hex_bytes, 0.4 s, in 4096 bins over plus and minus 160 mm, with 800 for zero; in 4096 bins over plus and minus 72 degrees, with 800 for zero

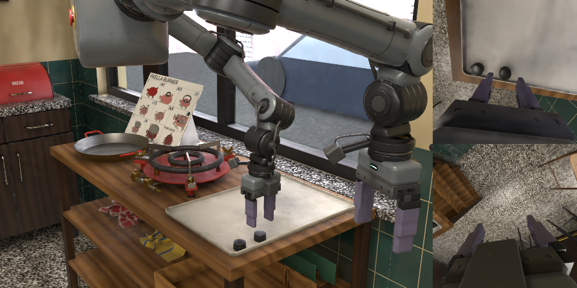R 260 367 717, 0 100 0, 30 0 -95, 94. L 109 568 1173, 0 100 0, 79 0 62, 50. Base. Camera 1484, 0 30 95, 100 1 0

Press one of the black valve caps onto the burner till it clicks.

8008008008008008000007FF80897180080080077B800800800
